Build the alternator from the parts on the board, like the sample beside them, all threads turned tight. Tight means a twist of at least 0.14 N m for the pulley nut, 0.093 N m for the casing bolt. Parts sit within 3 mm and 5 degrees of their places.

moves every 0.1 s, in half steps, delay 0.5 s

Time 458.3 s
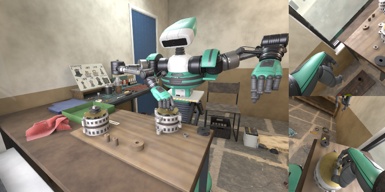C514 R524563418513599509554500416010t518529607i519563608m506545563r490542556l478542551e451509500 L597537371501600500573499568019t515477624i515429625m506456574r490460566l479461560e674490447

Ri499507499m500499505r501497503l500499504
Ri499504499m500500506r500498506l500499503
Ri499501500m500500506l501499505
Rm500500505r500500503l501499504
Rm500499505r500500502l501499504
Rr500500502l500500502
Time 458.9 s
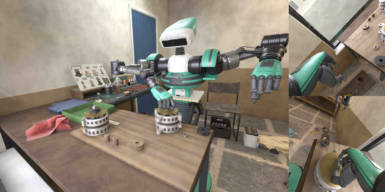C514 R524563419513599509554501416017t518524607i518568609m506545563r490542556l478541551e451509500 L597537371501600500573499568019t515477624i515429625m506456574r490460566l479461560e674490447

Rr500500502
Rr500500502l500500501
Rr500500502
Lt500504501i500495501m500500504
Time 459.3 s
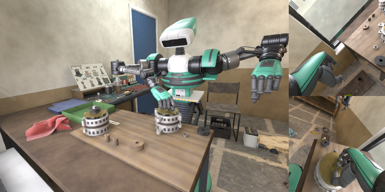C514 R524563419513599509554501416021t517522606i517572608m506544571r490540562l479540557e451509500 L597537371501600500573499568019t515477624i515429625m506456574r490460566l479461560e674490447

Lt500514502i500486502m499496521
Lt500526501i503477501m499473543
Lt500529498i507474498m499448544
Lt500521497i504482498m501449526
Li505489497m501464506
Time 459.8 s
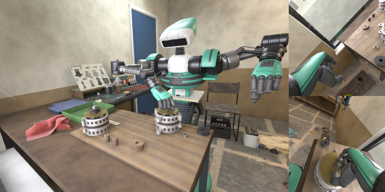C514 R524563419513599509554501416021t517522606i517572608m506544574r490540566l478539560e451509500 L597537371501600500573499568019t515477624i515429625m506456574r490460566l479461560e674490447

Li503496499m501483500
hold
R500496500 L499500503500502500500t500498501i501502501m501504500
R500482500 L494506507500510500500t500492502i500509501m500511500
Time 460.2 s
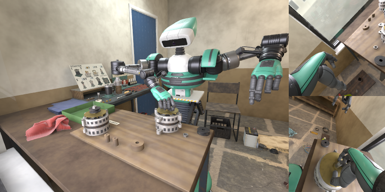C514 R524563419513599509554501416021t517522606i517572608m506544574r490540566l478539560e451509500 L597537371501600500573499568081t515506625i520401626m505419624r490460566l479461560e674490447

R500466500 L486516514500520500500t500489501i500511500m500511499
R498448501500502500500 L478526521500532500500t500494502i500501500m500501500
R493438505501504502500 L471534531500538500500t501483502i500505501m500505500r500499498l500499498
R469442521499508503500e485468538 L465540537500540500500t500501499i500502500m500502500r500499500l500499500
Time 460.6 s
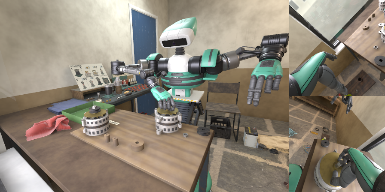C514 R524563419513599509554501416021t517522606i517572608m506544574r490540566l478539560e451509500 L597537371501600500573499568096t515512623i524395625m506394626r490460566l479461560e674490447

R443452542499516503500 L458546542500538500500t500505498i500502499
R423468556499522503500 L454550546500538500500t500505498i500499499r500500501l500500501
R416478561499524503500 L452552549500540500500t500492501i500503501m500505500l500501499
R413484562500524504500 L454552546500540500500t501475500i499511501m500513499r500500497l500500498
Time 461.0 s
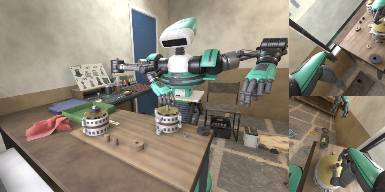C514 R524555419513599509553500415021t517522606i517572608m506544574r490540566l478539560e451507500 L594540374501600500584499555084t515502626i524403626m506403625r490460566l479461560e674492446

R414486561500526504500e488500606 L455552545500540500500t500498500i500501500m500501500r499500500l500501500
R414488561500526504500e497498607 L455554545500538500500t500509499i501495499m500494500r500500501l500500501
R414488561500526504500 L455554545501538502500i501493499
R414486561500524506500 L458548542501540502500
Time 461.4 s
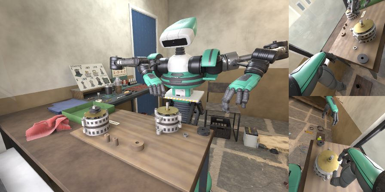C514 R512547427512599506542500409021t517522606i517572608m506544574r490540566l478539560e447502512 L586550383501600500596499529079t515501625i523407625m506407625r490460566l479460560e674495442

R414488561502524506500 L462544541500540500500
R414488561501524504500 L468538534500538500500
R414488561500526504500 L472530528500538500500
R414488561500526506500 L479522519500534500500
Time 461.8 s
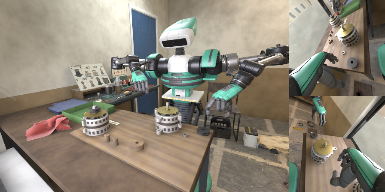C514 R494544440511599503525500403021t517522606i517572608m506544574r490540566l478539560e444503535 L576561393501600499600499502073t515496625i524408626m506408625r490460566l478461559e671500435

R414486560502526506500 L486514514500528500500
R414488560502526506500 L494508507500516500500
R416488559502526506500
R421488557502524506500
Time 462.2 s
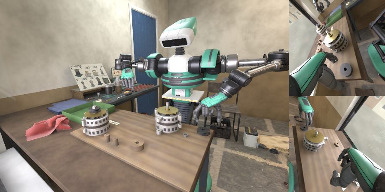C514 R476541453508600500507500400021t517522606i517572608m506544574r490540566l478539560e447506555 L569570400500600500596500474078t515500625i524406625m506407625r490460566l478461560e667507427

R428488552501524504500
R438490544501526504500e520512529
R449492535502526506500e514512520
R463494525502522506500e509508512
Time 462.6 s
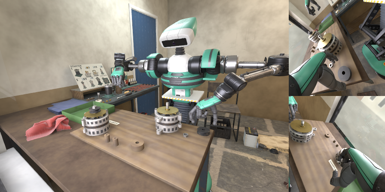C514 R459539465504600499488500401021t517522606i517572608m506544574r490540566l478539560e454509571 L566573403500600499591500458078t515500625i524406625m506407625r490460566l478461560e663512422

R474494517501518504500e507504508
R488498509
R497500503
L500498500
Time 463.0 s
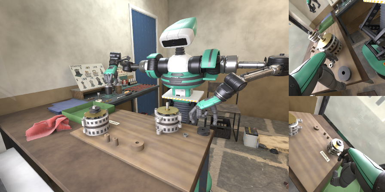C514 R444537476502600500471500404021t517522606i517572608m506544574r490540566l478539560e460512579 L566573403500600500591500458078t515500625i524406625m506407625r490460566l478461560e663512422

hold
hold
hold
hold
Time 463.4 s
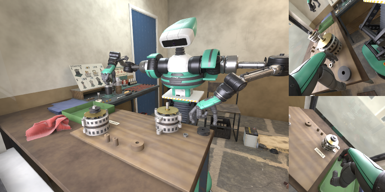C514 R440536479500600500461500408021t517522606i517572608m506544574r490540566l478539560e462513581 L566573403500600500591500458078t515500625i524406625m506407625r490460566l478461560e663512422

L500510500
L500522500
L502534499
L502538499
L500536500
L500530500
L500522500
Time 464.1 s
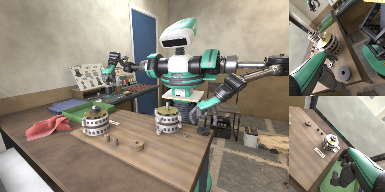C514 R440536479500600500461500408021t517522606i517572608m506544574r490540566l478539560e462513581 L566574403500600500591500458078t515500625i524406625m506407625r490460566l478461560e663512422

L501514502
hold
L500500500
hold
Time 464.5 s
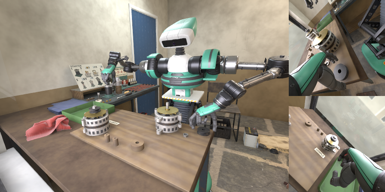C514 R440536479500600500461500408021t517522606i517572608m506544574r490540566l478539560e462513581 L566581403500600500591500458078t515500625i524406625m506407625r490460566l478461560e662514421

hold
L500500500t500499500i500503500m500503500
Lt500497500i500505500m500505500
Lt500497500i500505500m500505500
Lt500497500i500505500m500505500
Lt500497500i500505500m500505500
Lt500497500i500505500m500505500
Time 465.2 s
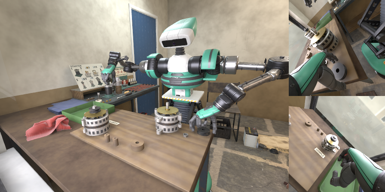C514 R440536479500600500461500408021t517522606i517572608m506544574r490540566l478539560e462513581 L567584403500600500591500458078t515500625i524407625m506407625r490460566l478461560e662515421

Lt500497500i500505500m500505500
Lt500497500i500505500m500505500
Lt500497500i500505500m500505500
Lt500497500i500505500m500505500
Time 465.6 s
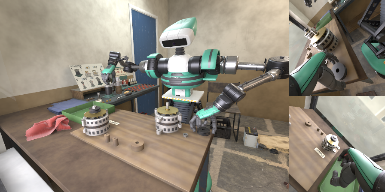C514 R440536479500600500461500408021t517522606i517572608m506544574r490540566l478539560e462513581 L567584403500600500591500458068t515496625i524413625m506413625r490460566l478461560e662515421

Lt500496500i500505500m500505500
Lt500496500i500499500m500499500
Lt500496500i500498500
Li500503500m500503500
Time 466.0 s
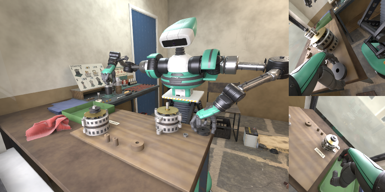C514 R440536479500600500461500408021t517522606i517572608m506544574r490540566l478539560e462513581 L567584403500600500591500458058t515493625i524420625m506420625r490460566l478461560e662515421

Lt500489499i499508499m500508499r500500498l501500498
Lt501482497i499511498m500511497r500500497
Lt501480497i499510498r500500497l501500497
Lt501479496i499512498m500511497r500500497
Lt501480497r500500497l501500497
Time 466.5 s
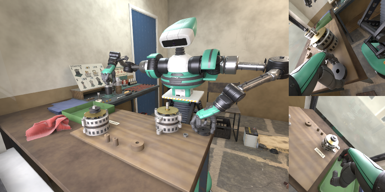C514 R440536479500600500461500408021t517522606i517572608m506544574r490540566l478539560e462513581 L567584403500600500591500458053t515489625i524422625m506421625r490460566l478461560e662515421

Lr500500497
Lr500500497l500500498
L500494500r500500497l500500498
L498482501
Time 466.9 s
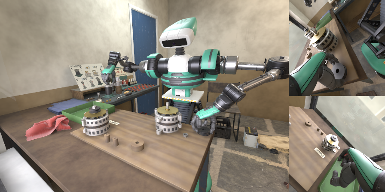C514 R440536479500600500461500408021t517522606i517572608m506544574r490540566l478539560e462513581 L567584403500600500591500458046t515486624i524425625m506425625r490460563l479461557e662515421

L496468501r500499498l500499498
L490452506500498500500
L480440510502496499500
L463432516500494500500t502480497r499499499l500499499
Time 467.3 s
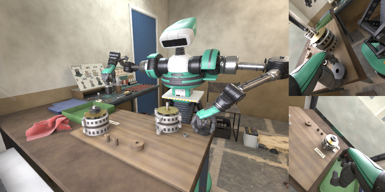C514 R440536479500600500461500408021t517522606i517572608m506544574r490540566l478539560e462513581 L567584403500600500591500458046t515486624i524425625m506425625r490460560l479461554e662515421

L450428522500494500500
L439428526
L434430528500496500500r500498499l500499500
L431434531500496500500e444520455
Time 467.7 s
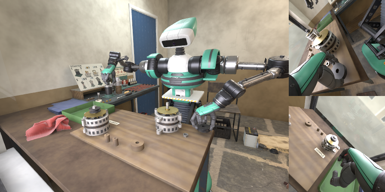C514 R440536479500600500461500408021t517522606i517572608m506544574r490540566l478539560e462513581 L566579403500600500591500458046t515486624i524425625m506425625r491459557l479460552e662514421

L431436531501496502500
L428434530501496502500
L430438530502494499500
L433444531
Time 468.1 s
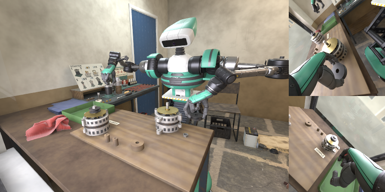C514 R440536479500600500461500408021t517522606i517572608m506544574r490540566l478539560e462513581 L556565407500600500592500462046t515486624i524425625m506425625r490459556l478459551e658516417

L436456529500496500500
L446478526499496503500
L458502519501494502500
L477518511500496500500
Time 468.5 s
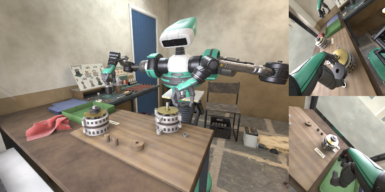C514 R440536479500600500461500408021t517522606i517572608m506544574r490540566l478539560e462513581 L542551413500600500593500464046t515486624i524425625m506425625r490457556l478458551e645520408

L489520504
L498514501
L500504500501498502500
hold
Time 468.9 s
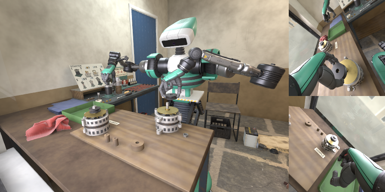C514 R440536479500600500461500408021t517522606i517572608m506544574r490540566l478539560e462513581 L529543419500600500595500467046t515486624i524425625m506425625r490457556l478458551e630522401

hold
hold
hold
hold
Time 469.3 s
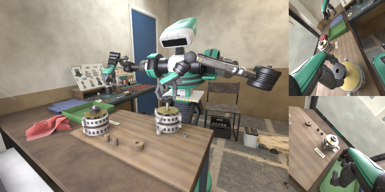C514 R440536479500600500461500408021t517522606i517572608m506544574r490540566l478539560e462513581 L525547420501600500595499469046t515486624i524425625m506425625r490457556l478458551e627524400

L501500502498500501500
L501504502497500503500
L501508504495500504500
L503508501495500504500
L501508502
L501508502
